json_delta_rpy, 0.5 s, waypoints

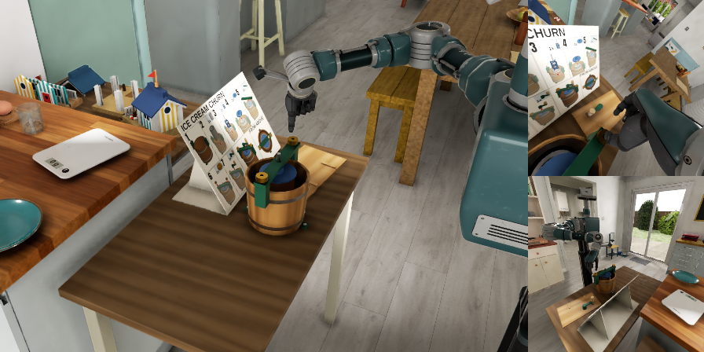R 561 -330 239, 4 1 -100, 27 -96 0, 21, tips 16 22 124, 16 72 125, 6 44 74, -10 40 66, -21 39 59. Base. Camera 137 805 890, 34 -75 -56, -91 -42 2

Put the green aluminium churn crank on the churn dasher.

{"arm": {"position": {"x": 29.7, "y": -104.4, "z": -43.7}, "rotation": {"roll": 3.4, "pitch": -8.7, "yaw": 9.7}, "grip": 0.24, "thumb": {"thumb_x": -0.8, "thumb_y": -1.4, "thumb_z": 0.0}, "index": {"index_x": -1.0, "index_y": 1.8, "index_z": 0.0}, "middle": {"middle_x": 0.2, "middle_y": 0.0, "middle_z": 0.3}, "ring": {"ring_x": 0.0, "ring_y": 0.1, "ring_z": 0.1}, "little": {"little_x": 0.3, "little_y": 0.0, "little_z": 0.6}}, "base": {"forward": -0.1, "left": 0.0, "turn_left": 0.0}}
